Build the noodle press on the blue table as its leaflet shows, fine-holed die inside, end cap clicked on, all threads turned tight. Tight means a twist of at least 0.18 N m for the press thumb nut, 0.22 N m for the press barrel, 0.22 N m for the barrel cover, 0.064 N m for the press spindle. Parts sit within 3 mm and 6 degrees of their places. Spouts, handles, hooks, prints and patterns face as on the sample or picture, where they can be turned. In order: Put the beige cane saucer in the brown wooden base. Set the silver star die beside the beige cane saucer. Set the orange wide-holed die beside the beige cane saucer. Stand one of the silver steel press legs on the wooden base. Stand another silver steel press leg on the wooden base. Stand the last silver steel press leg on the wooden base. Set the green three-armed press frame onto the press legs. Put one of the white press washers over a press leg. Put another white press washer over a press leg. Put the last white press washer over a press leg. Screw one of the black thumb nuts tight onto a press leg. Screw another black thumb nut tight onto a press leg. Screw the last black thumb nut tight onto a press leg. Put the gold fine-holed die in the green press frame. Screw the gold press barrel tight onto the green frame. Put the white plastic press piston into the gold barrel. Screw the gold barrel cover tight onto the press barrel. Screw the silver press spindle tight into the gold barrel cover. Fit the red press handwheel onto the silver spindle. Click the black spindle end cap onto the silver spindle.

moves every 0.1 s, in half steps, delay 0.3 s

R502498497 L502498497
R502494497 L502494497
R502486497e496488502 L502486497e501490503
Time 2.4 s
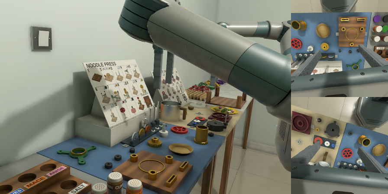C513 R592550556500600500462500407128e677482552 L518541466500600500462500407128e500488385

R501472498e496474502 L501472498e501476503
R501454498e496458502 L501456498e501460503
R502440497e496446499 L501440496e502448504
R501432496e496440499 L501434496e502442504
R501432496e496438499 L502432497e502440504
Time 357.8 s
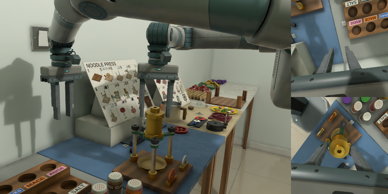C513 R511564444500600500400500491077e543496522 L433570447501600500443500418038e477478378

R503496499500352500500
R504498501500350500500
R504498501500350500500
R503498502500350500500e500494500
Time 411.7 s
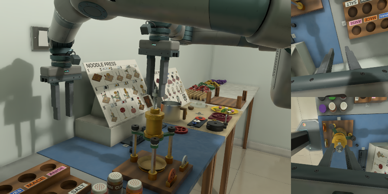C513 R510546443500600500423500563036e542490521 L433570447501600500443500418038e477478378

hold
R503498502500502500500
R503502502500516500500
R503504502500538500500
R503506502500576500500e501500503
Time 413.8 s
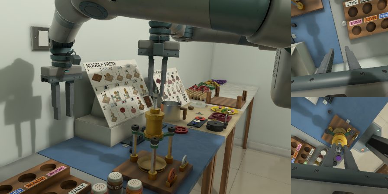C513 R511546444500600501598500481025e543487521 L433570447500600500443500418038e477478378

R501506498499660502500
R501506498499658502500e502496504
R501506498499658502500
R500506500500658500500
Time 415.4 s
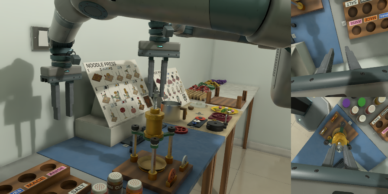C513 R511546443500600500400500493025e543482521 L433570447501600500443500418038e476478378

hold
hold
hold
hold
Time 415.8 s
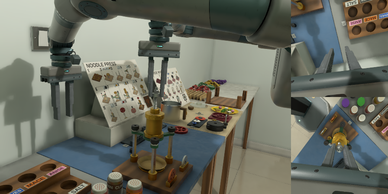C513 R511547443500600500400500494038e543482521 L433570447501600500443500418038e476477378

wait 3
R503500502
hold
hold
R504488501
R504474501
R503452502
R505436506
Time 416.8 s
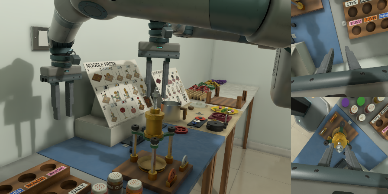C513 R511547443500600500400500495038e543482522 L433570447501600500443500418038e476477378

R511442522
R518462541500502500540
R530504569500502500540
R539538592500502500540
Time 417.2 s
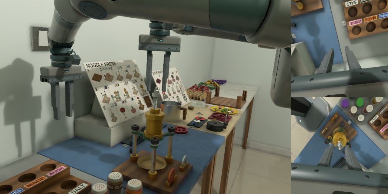C513 R511540444500600500400500495038e543479522 L433570447501600500443500418038e476477378

R545562608500502500530
R548574615
R548578618
R548578618
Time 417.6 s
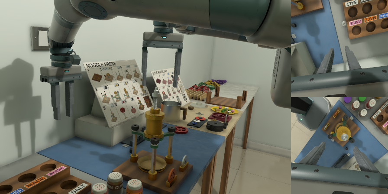C513 R515541454500600500400500496107e548478529 L433570447501600500443501418038e477477378

R548578618
R548578618
R548578618500502500500e601544583
R550580619
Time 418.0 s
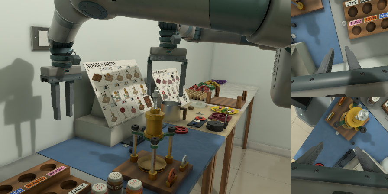C513 R521553472500600500400500496108e559487545 L433570447501600500443500418038e476477378

R548580618
R548578618
R548578615503502499500
R549578616
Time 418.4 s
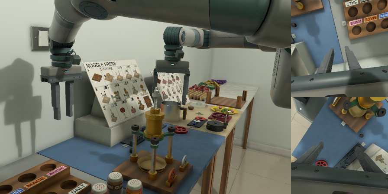C513 R527563488500600499400500497108e575494559 L433570447500600500443500418038e477478378

R548580615
R548578618500502500500e607526539
R548580618500502500500
R548578618
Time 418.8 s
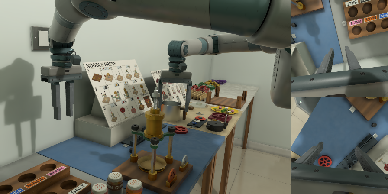C513 R535576506500600500400500497108e592501568 L433570447500600500443500418038e477478378

R547578616
R547578616502502501500
R544576612
R544572605
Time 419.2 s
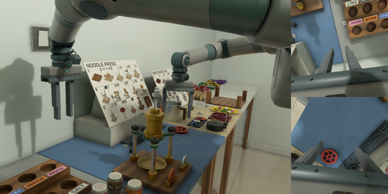C513 R542590526500600499400500498108e609505574 L433570447500600500443500418038e477478378

R535556587e547508505
R527540564
R516522537
hold
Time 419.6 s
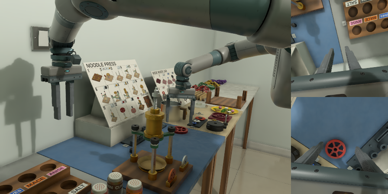C513 R549602544500600500400500499108e622508577 L433570448500600500443500418038e477478378

hold
hold
hold
hold
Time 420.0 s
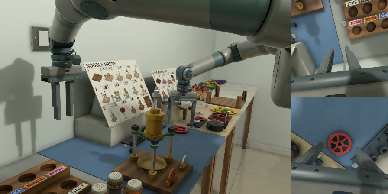C513 R552606550500600500400500499108e627509577 L433570448500600500443500418038e477478378

hold
R499498494
hold
R499498494
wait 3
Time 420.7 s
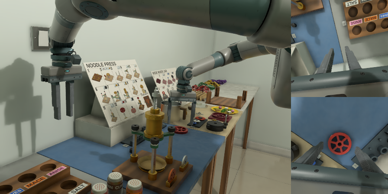C513 R551606550500600500400500499108e627509577 L433570448500600500443500418038e477478378

R501502496
R501508496
R501518496
R501528498
R501536498500502500500
R501538498
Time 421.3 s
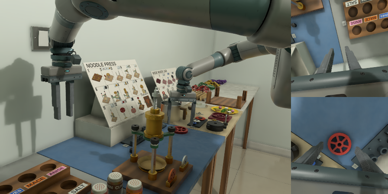C513 R551606550500600500400500499108e626509577 L433570448500600500443500418038e477478378

R502532497
R502524497
hold
hold
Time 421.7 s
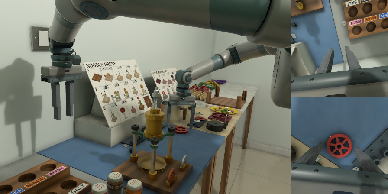C513 R551612550500600500400500500108e625511576 L433570448500600500443500418038e477478378

R501500498
R501498498500500500462
hold
hold
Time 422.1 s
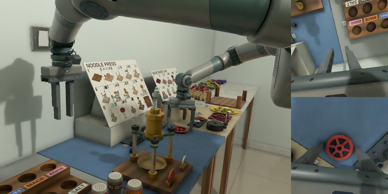C513 R551615550500600500400500500108e625513576 L433570448500600500443500418038e477478378

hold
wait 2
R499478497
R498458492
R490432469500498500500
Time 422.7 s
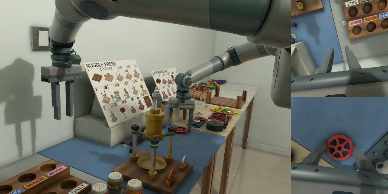C513 R551615550500600500400500500089e625513576 L433570448500600500443500418038e477478378

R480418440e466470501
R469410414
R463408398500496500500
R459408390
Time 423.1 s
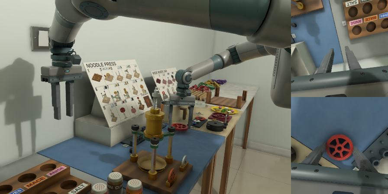C513 R551611549500600500400500500089e625511576 L433570448500600500443500418038e477478378

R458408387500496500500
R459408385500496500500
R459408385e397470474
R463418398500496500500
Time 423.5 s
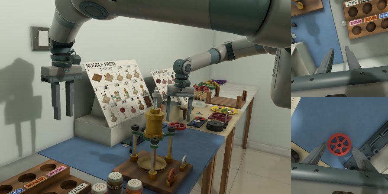C513 R546597535500600500400500498090e617507576 L433570447500600500443500418038e477478378

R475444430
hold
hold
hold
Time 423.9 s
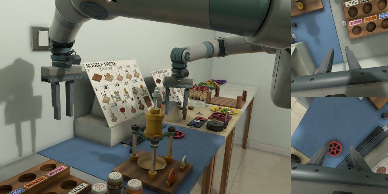C513 R539583518500600500400500496070e603503573 L433570447500600500443500418038e477478378

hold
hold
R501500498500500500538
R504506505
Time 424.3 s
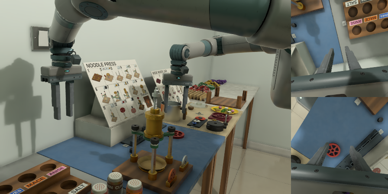C513 R538580513500600500400500496070e599502571 L433570447500600500443500418038e477478378

R507518514
R513540531500502500500
R516562547500504500500
R522582561
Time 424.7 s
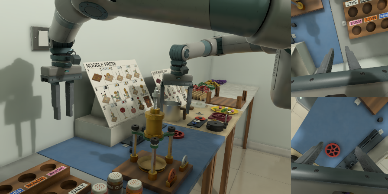C513 R538580514500600500400500496108e599502571 L433570447500600500443500418038e477478378

R525594570500504500500
R525596573500504500500
R524590567502504501500e546534507
R521570555502504501500e533520505
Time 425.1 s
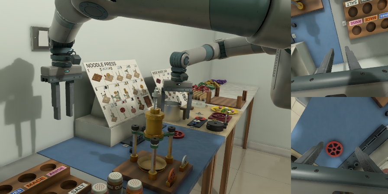C513 R540590521500600500400500497108e604506573 L433570447500600500443500418038e477478378

R515550539
R509528523
hold
hold
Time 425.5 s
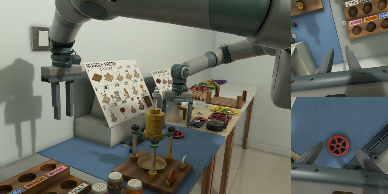C513 R543602530500600500400500499108e612511574 L433570448500600500443500418038e477478378

hold
hold
R501502498
R501508498
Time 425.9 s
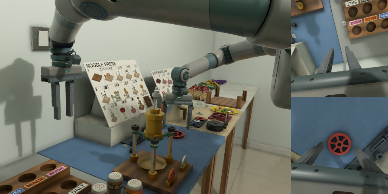C513 R544606533500600500400500500108e614512574 L433570447500600500443500418038e477478378

R501518498
R501528498
R502536497
R502538497
R502534497
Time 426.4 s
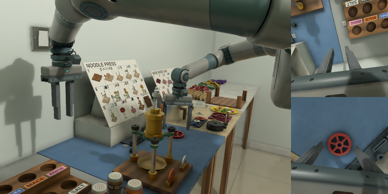C513 R544608533500600500400500500108e613513574 L433570447500600500443500418038e477478378

R501524498
hold
hold
hold
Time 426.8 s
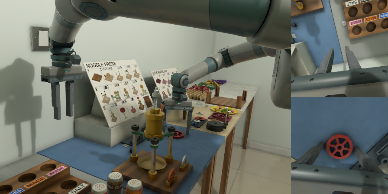C513 R544614533500600500400500500108e613516573 L433570448500600500443500418038e477478378

R501500498500500500462
hold
hold
hold
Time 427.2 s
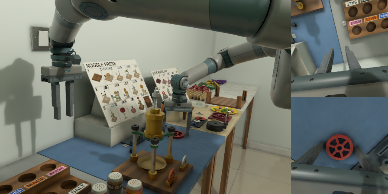C513 R544615533500600500400500500108e613517573 L433570447500600500443500418038e477478378

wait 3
R501478496
R500454493
R495420479
R489396463500498500500e478454504
R483378447
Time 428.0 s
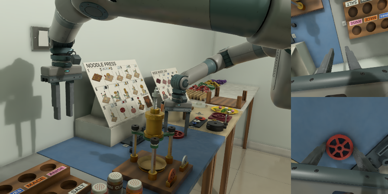C513 R544615533500600500400500500089e613517573 L433570447500600500443500418038e477478378

R478370437
R477368431498496499500
R476368428
R474372424500496500500e432444483
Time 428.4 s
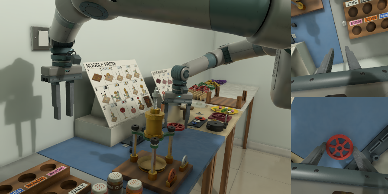C513 R543604530500600500400500499089e611511574 L433570448500600500443500418038e477478378

R471378418500496500500e422444476
R468388408e409444467
R465398399500496500500e402450460
R462406389e394452450 Le501510506
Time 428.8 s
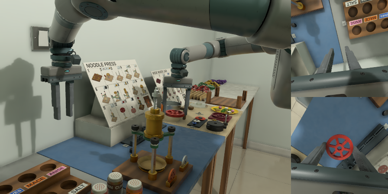C513 R538581519500600500400500497089e603503573 L433570447500600500443500418038e477478378

R461412384500496500500e388454441
R460416378e388452433 Le501506506
R458420377498496499500
R458420377
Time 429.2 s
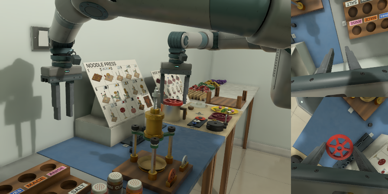C513 R533565504500600500400500496089e589494567 L433570447500600500443500418038e477478378

R458420377500496500500
R458420377500496500500
R458420377
R460422381499496502500
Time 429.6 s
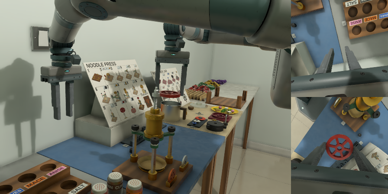C513 R526553486500600500400500494089e572487557 L433570447500600500443500418038e477478378

R463428388
R470440409499496502500
R480456433
R490472462
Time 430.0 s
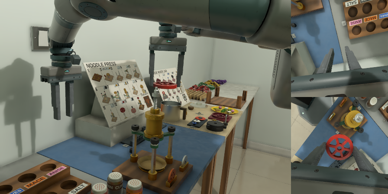C513 R519541467501600500400501492089e557479542 L433570447501600500443500418038e477478378

hold
hold
R503498499
hold
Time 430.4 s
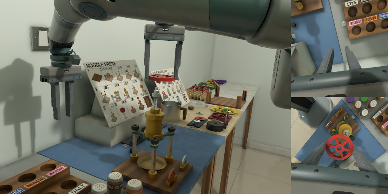C513 R515533455500600500400500491089e550473531 L433570447501600500443500418038e477478378

hold
hold
hold
R505500503
hold
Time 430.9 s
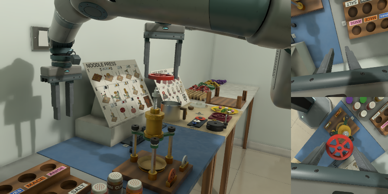C513 R515532454500600500400500491089e550473530 L433570447501600500443500418038e477478378

hold
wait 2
R496502481
R489508463
R483514447
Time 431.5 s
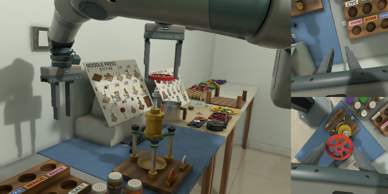C513 R515533454500600500400500491089e550473531 L433570447501600500443500418038e477478378

R482516444500502500500
R485514454
R490512469
R496512485
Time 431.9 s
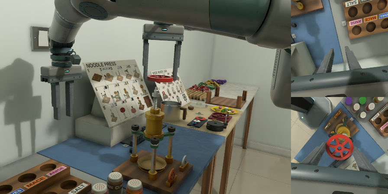C513 R513534450500600500400500491089e547474527 L433570447500600500443500418038e477478378

R500514493
R504518498
R503522499
R503526499
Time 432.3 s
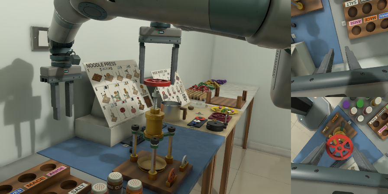C513 R511536444500600500400500491089e544475522 L432570447501600500443500418038e477478378

R502526501e499514502
R503524502
R503518502
R504512501
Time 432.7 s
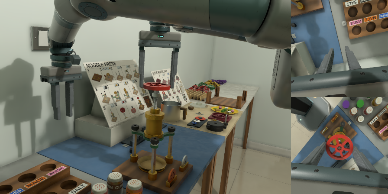C513 R511539444500600500400500491089e544477522 L433570447501600500443500418038e477478378

hold
hold
hold
R504500501500500500515
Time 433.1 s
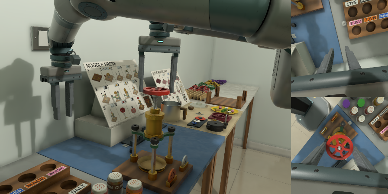C513 R511543444500600500400500491089e544478522 L433570447501600500443500418038e477478378

hold
hold
hold
R502498501
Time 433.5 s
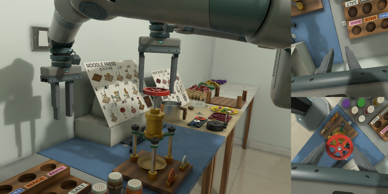C513 R511543444500600500400500491102e544478522 L433570447501600500443500418038e477478378

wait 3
R504482501 L514504507500498500500
R507466505 L530512516498494499500
R516454523 L559530531496488495500
R531454547 L583544545496484492500
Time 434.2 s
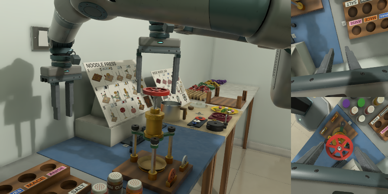C513 R511543444500600500400500491104e543479522 L433570447501600500443500418038e477478378

R549468581 L603556555494480491500
R565486607 L613562565494478491500
R575500624 L619564567495476489500e509534564
R581506630 L622568566495474489500e512538568
